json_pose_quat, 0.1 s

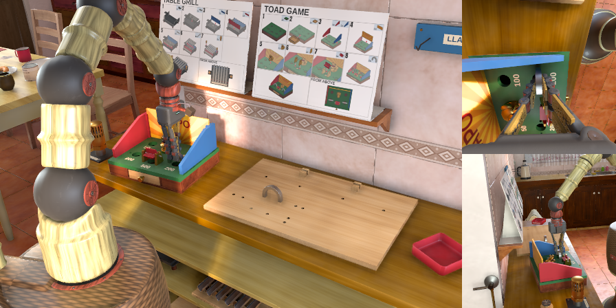R 625 14 98, -2 1 -100, -97 24 2, 12. Base. Camera -698 -598 829, 85 27 -46, 27 -96 -6
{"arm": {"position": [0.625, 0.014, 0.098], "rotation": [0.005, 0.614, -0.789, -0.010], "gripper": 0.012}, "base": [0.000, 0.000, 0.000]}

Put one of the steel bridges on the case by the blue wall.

{"arm": {"position": [0.624, 0.013, 0.098], "rotation": [0.006, 0.614, -0.789, -0.012], "gripper": 0.025}}
